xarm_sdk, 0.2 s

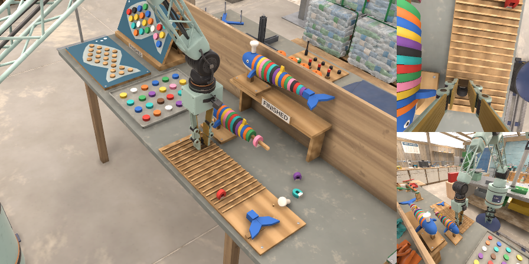R 709 -434 33, 0 0 -100, -88 48 0, 29. Base. Camera -346 -917 1027, 70 33 -63, 43 -90 0
arm.set_servo_cartesian([708.9, -434.3, 33.2, 180.0, -0.1, -118.9])
arm.set_gripper_position(138)
base.move(0.0, 0.0, 0.0)

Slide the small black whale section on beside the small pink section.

arm.set_servo_cartesian([708.9, -434.3, 32.9, 180.0, -0.1, -118.5])
arm.set_gripper_position(0)
base.move(0.0, -0.1, 0.0)
